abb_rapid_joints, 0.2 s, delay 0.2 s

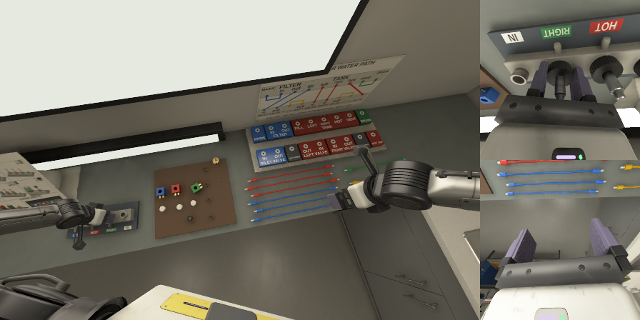R joints -46 139 18 135 84 -37 46, 370 -269 332, 7 5 -100, 52 -85 -1, 94. L joints -28 90 -44 104 54 -22 -139, 150 563 61, 0 0 -100, -5 100 0, 40. Torso joints 614. Base. Head 12 69. Camera 215 12 837, 36 8 -93, 21 -98 0
T_ROB_R: MoveAbsJ [-46.3,138.7,18.1,135.0,83.8,-37.3,45.7], vmax, fine, tool0;
T_ROB_R: g_MoveTo 94.0;
T_ROB_L: MoveAbsJ [-27.7,89.9,-44.3,103.5,54.2,-22.4,-139.0], vmax, fine, tool0;
T_ROB_L: g_MoveTo 40.0;
Set_torso [614.1];
Set_base [0.0,0.0,0.0];
Set_head [12.1,68.7];

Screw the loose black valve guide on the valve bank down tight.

T_ROB_R: MoveAbsJ [-46.3,138.6,18.1,135.1,83.7,-37.3,45.8], vmax, fine, tool0;
T_ROB_L: MoveAbsJ [-27.6,89.9,-44.7,103.6,53.7,-22.3,-162.2], vmax, fine, tool0;
T_ROB_L: g_MoveTo 32.3;
